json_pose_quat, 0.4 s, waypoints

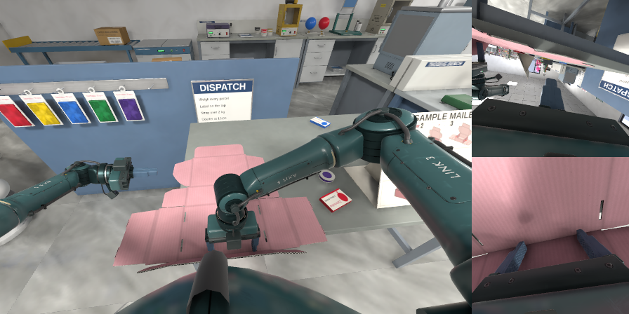R 297 -22 823, -13 0 -99, 0 -100 0, 100. L 566 234 863, 17 -96 -22, 98 18 0, 0. Base. Head -6 42. Camera 112 -9 1316, 74 -8 -67, -11 -99 0
{"right": {"position": [0.297, -0.022, 0.823], "rotation": [0.002, 0.998, 0.000, -0.063], "gripper": 0.100}, "left": {"position": [0.566, 0.234, 0.863], "rotation": [0.478, 0.501, 0.601, -0.400], "gripper": 0.000}, "base": [0.000, 0.000, 0.000], "head": [-0.106, 0.734]}

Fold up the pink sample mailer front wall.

{"right": {"position": [0.283, -0.021, 0.824], "rotation": [0.002, 0.998, 0.000, -0.065]}, "left": {"position": [0.592, 0.231, 0.853], "rotation": [0.488, 0.493, 0.596, -0.404]}}
